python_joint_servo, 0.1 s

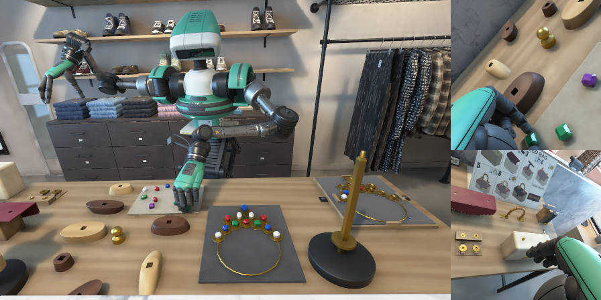R joints 94 83 -52 115 -105 98 -135, 449 -391 312, 0 0 -100, 94 -34 0, 96, tips 15 -12 123, 21 106 124, 4 106 125, -13 107 122, -28 104 102. L joints 63 44 -63 99 40 -69 49, 585 160 21, 0 -1 -100, -100 6 0, 8, tips 15 -30 124, 15 -63 126, 6 -43 74, -10 -41 66, -21 -39 59. Torso joints 246. Base. Camera 1066 451 421, -88 -29 -38, -30 95 -3
right.servo_j([1.639, 1.444, -0.909, 1.999, -1.825, 1.704, -2.348])
right.gripper.move(0.096)
right.move_thumb(0.015, -0.012, 0.123)
right.move_index(0.021, 0.106, 0.124)
right.move_middle(0.004, 0.106, 0.125)
right.move_ring(-0.013, 0.107, 0.122)
right.move_little(-0.028, 0.104, 0.102)
left.servo_j([1.101, 0.775, -1.101, 1.725, 0.703, -1.200, 0.848])
left.gripper.move(0.008)
left.move_thumb(0.015, -0.030, 0.124)
left.move_index(0.015, -0.063, 0.126)
left.move_middle(0.006, -0.043, 0.074)
left.move_ring(-0.010, -0.041, 0.066)
left.move_little(-0.021, -0.039, 0.059)
torso.move(0.246)
base.move(0.000, 0.000, 0.000)

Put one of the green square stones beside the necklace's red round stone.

left.servo_j([1.100, 0.775, -1.101, 1.724, 0.702, -1.199, 0.848])
left.gripper.move(0.006)
left.move_thumb(0.015, -0.033, 0.124)
left.move_index(0.015, -0.065, 0.126)
left.move_ring(-0.010, -0.041, 0.065)
